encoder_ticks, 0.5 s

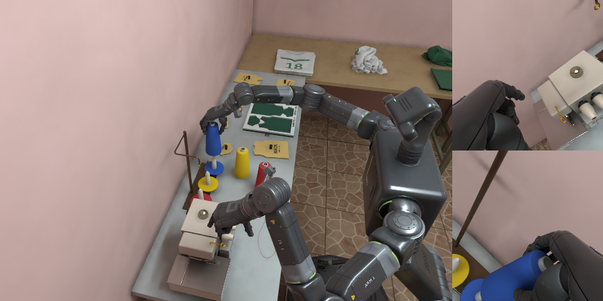R joints 95 32 -79 64 -109 62 -159, 696 -203 246, 10 1 -100, 97 22 10, 47, tips 13 21 124, 23 82 125, 4 84 126, -13 76 121, -28 78 109. L joints 81 54 -36 103 66 -106 33, 493 325 346, 0 0 -100, -100 0 0, 72, tips 15 12 123, 15 -105 124, 6 -43 74, -10 -40 66, -21 -39 59. Torso joints 275. Base. Camera 362 848 1127, 19 -72 -67, -97 -25 -1
3134,2411,1153,2772,807,2755,239,47,13,21,124,23,82,125,4,84,126,-13,76,121,-28,78,109,2971,2666,1643,3224,2802,845,2421,72,15,12,123,15,-105,124,6,-43,74,-10,-40,66,-21,-39,59,275,0,0,2048

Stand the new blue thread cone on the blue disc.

3117,2412,1147,2782,794,2739,253,32,16,60,109,21,59,121,5,69,123,-12,72,121,-28,78,109,2971,2666,1643,3225,2802,845,2421,72,15,12,123,15,-106,124,6,-43,74,-10,-40,66,-21,-39,59,275,0,0,2048
